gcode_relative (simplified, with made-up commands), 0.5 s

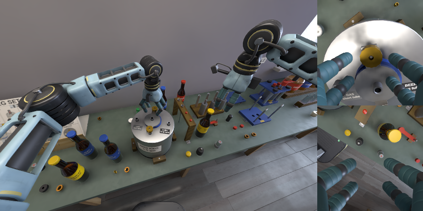R 447 -254 1071, 0 0 -100, 76 -65 0, 35, tips 18 -26 131, 19 26 131, -19 26 131, -19 -26 131. L 515 27 959, 0 0 -100, -36 -93 0, 46, tips 18 31 131, 19 -31 131, -19 -31 131, -19 31 131. Base. Head 0 45. Camera 136 -1 1369, 70 0 -71, 0 -100 0

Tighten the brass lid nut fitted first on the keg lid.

T1 G91 G1 X0.4 Y-0.2 Z-0.2 A0.0 B0.0 C0.0 S34.6
T2 G91 G1 X18.0 Y-6.3 Z-18.8 A0.0 B0.1 C11.2 S55.8
